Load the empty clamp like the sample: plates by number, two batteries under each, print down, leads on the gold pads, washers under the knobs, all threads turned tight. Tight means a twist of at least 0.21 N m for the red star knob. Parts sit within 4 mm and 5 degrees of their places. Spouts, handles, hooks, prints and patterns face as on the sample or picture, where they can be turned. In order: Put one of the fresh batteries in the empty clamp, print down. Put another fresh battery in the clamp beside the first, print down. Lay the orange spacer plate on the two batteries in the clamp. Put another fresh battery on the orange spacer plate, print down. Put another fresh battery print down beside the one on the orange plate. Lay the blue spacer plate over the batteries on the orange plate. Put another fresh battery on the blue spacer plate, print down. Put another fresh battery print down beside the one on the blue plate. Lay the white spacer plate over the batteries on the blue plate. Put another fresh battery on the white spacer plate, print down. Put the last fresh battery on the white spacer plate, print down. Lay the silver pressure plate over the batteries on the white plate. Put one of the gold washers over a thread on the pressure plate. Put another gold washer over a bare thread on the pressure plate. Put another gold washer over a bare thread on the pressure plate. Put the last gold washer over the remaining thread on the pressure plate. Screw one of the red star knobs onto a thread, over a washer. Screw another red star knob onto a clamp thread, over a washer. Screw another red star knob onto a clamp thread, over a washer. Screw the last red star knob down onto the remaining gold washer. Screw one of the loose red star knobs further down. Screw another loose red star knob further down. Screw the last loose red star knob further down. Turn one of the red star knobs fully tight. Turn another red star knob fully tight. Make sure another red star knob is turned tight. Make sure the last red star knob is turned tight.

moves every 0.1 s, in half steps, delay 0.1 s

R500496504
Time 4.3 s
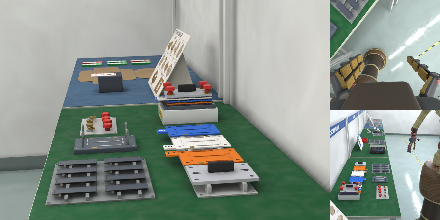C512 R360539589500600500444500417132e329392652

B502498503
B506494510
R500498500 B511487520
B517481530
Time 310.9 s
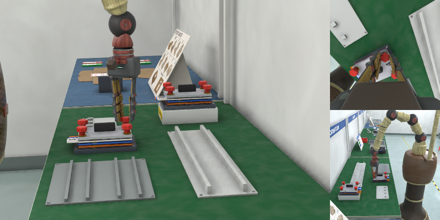C512 R470590669499600499590500457029e428426656

R496496498500616500500
R496496498500616500500
R498496498500616500500
R498496498500616500500
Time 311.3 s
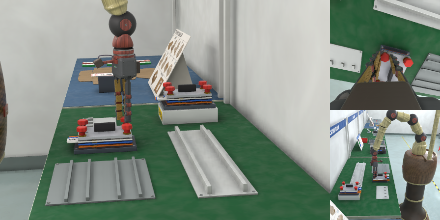C512 R470590669499600500530500405029e428426656

R498496498500618500500
R498496498500618500500
R498496498500616500500
R498496498500616500500
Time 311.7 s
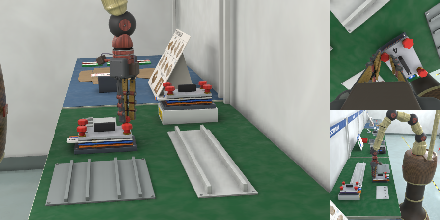C512 R470590669499600500450500413029e428426655

R498496498500616500500
R498496498500616500500
R498496498500616500500
R498496498500618500500
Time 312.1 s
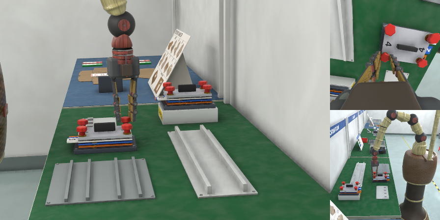C512 R470590669500600501403500477029e428426655

R498496498502618500500
R498496498502616500500
R498496498500616500500
R498496498500608500510
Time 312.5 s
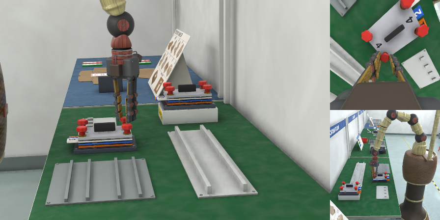C512 R470590669501600501417500556029e428426655

R498496498500570500508
R498498496500526500500
hold
hold
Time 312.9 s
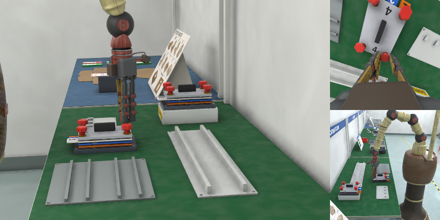C512 R470590669501600500447500585029e428426656

R498498498500498500500
hold
hold
hold
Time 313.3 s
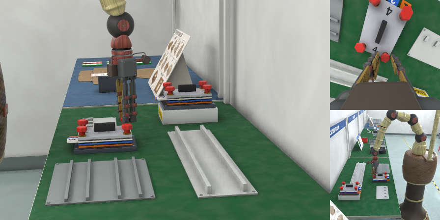C512 R470590669501600500446500584037e428426656

hold
R498496498500454500500
R498496498500408500500
R498496498500386500500
R498498498500384500500
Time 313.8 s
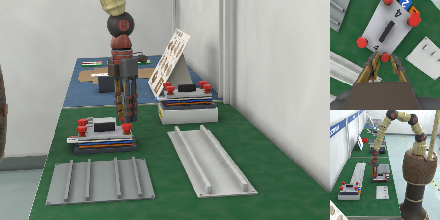C512 R470590669501600500423500564037e428426655

R498498498500382500500
R498496498500384500500
R498496498500384500500
R498496498500384500500
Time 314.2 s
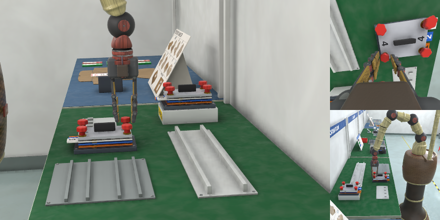C512 R470590669500600501401500487037e428426655

R498498498500384500500
R500496498500384500500
R498496498500382500500
R498496498500382500500
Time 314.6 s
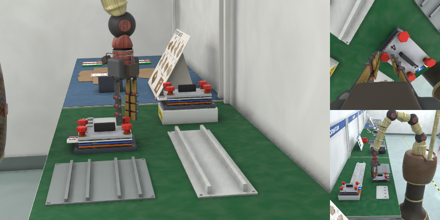C512 R470590669499600500442500418037e428427655

R498498498500384500500
R498496498500384500500
R498496498500384500500
R498496498500384500500
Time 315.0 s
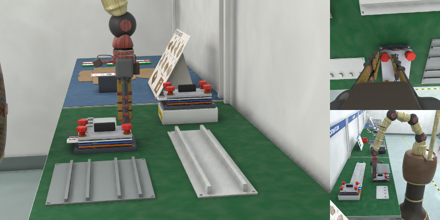C512 R470590669499600500521500402037e428427655

R498498498500384500500
R498498498500384500500
R498496498500384500500
R498496498500384500500
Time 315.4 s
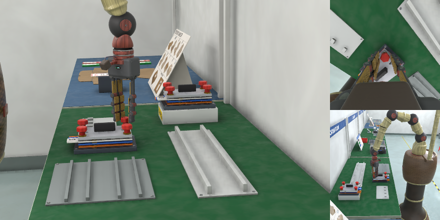C512 R470590669499600499586500449037e428427656

R498496498500384500500
R498498498500384500500
R498498498502384498500
R498496498502382498500
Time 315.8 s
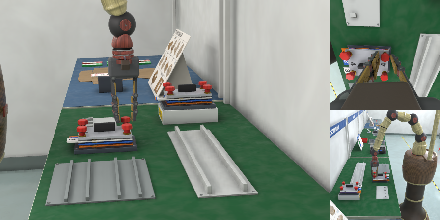C512 R470590669500600498596501529037e427427656

R498496498500384500500
R498496498498384500500
R498496498500384500500
R498496498500390500482
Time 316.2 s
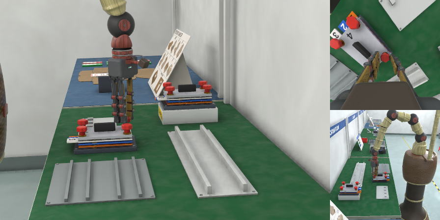C512 R470590669501600499543501590037e427426656

R498496498500432500500
hold
hold
hold
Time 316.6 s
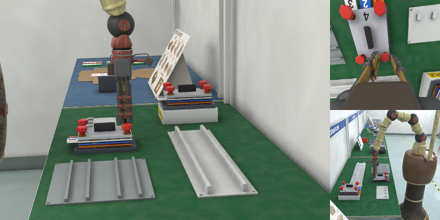C512 R470590669501600499494501600037e427426656

hold
hold
hold
hold
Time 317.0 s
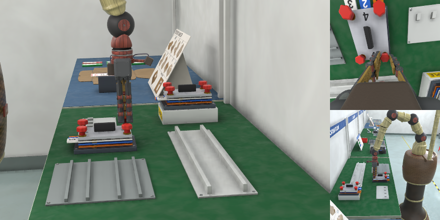C512 R470590669501600500494500600029e427426656

R498498496500546500500
R498498496500592500500
R498498496500616500500
R498498496500618500500
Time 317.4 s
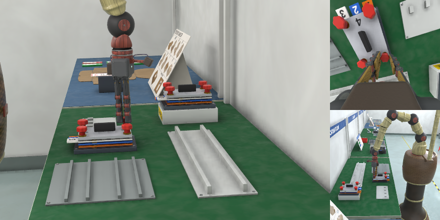C512 R470590669501600499524501597029e427426656

R498496496500618500500
R498496496500618500500
R496496496500618500500
R496496498500618500500
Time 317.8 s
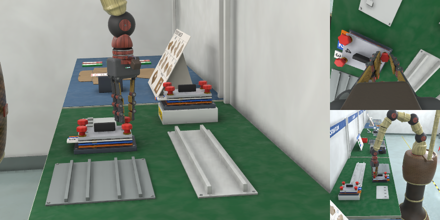C512 R470590669500600499588501548029e427427656

R496496498500618500500
R496496498500618500500
R496496498500618500500
R496496498500618500500
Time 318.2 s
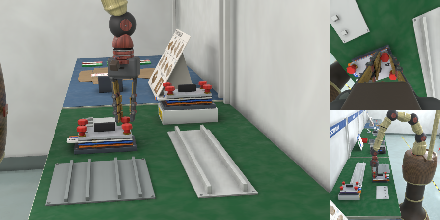C512 R470590669499600499595500468029e427427656

R496496498500618500500
R496496498500618500500
R496496498500618500500
R496496498500616500500
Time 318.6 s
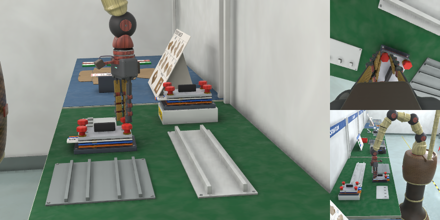C512 R470590669499600500540500408029e427427655

R496496498500616500500
R498496498500618500500
R498496498500618500500
R498496498500616500500
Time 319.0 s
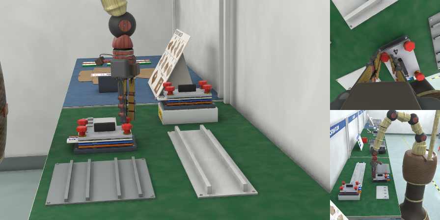C512 R470590669499600501460500408029e427427655

R498496498500616500500
R498496498500616500500
R498496498500618500500
R498496498502618500500
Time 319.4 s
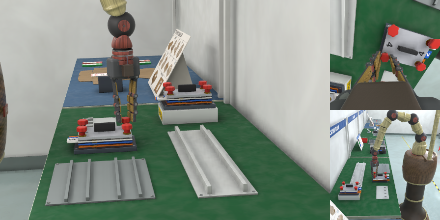C512 R470590669500600501405500467029e427427655

R498496498502616500500
R498496498500616500500
R498496498500616502500
R498496498500610500500
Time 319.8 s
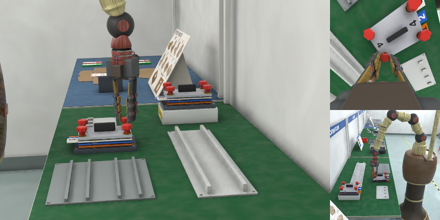C512 R470590669501600501412500548029e427426655

R498494498500570500500
R498494498500528500500
Re514502501
hold
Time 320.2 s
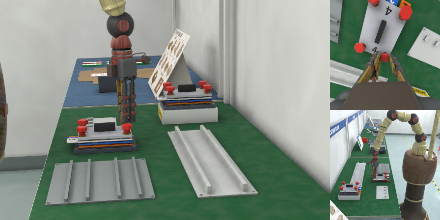C512 R470591669501600500447501585029e427426655

hold
R498494496500500500510
R498494496500500500507
hold
hold
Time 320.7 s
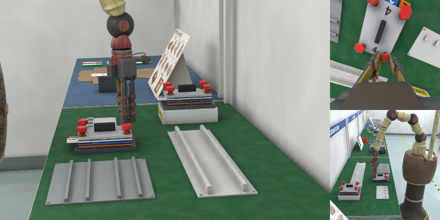C512 R470591669501600500448501585029e427426655

R498496498
hold
R500498500500492500500
R500498500500456500500
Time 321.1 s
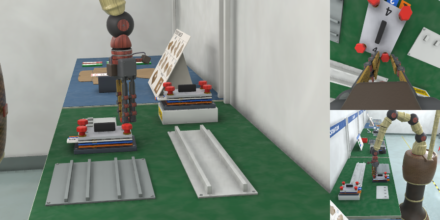C512 R470590669501600500447501585036e427426655

R498498498500414500500
R496496498500392500500
R496496496500386500500
R498496498500386500500
